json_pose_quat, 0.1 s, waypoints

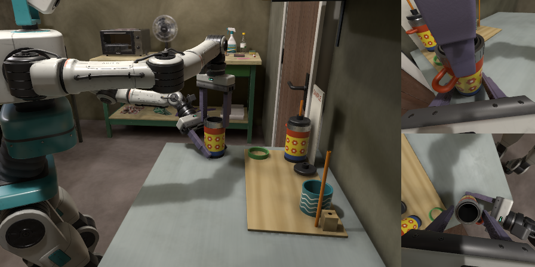R 582 -181 133, 0 0 -100, -37 93 1, 86. L 583 -187 18, 22 -79 -58, -96 -27 0, 73. Camera 75 -1028 489, 43 82 -38, 88 -47 -1
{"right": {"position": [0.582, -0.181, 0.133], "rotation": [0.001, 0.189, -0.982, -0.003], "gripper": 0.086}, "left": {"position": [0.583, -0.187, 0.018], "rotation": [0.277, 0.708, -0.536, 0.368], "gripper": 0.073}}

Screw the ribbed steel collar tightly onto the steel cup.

{"right": {"position": [0.582, -0.180, 0.133], "rotation": [0.001, 0.185, -0.983, -0.002], "gripper": 0.073}, "left": {"rotation": [0.278, 0.708, -0.535, 0.367], "gripper": 0.067}}
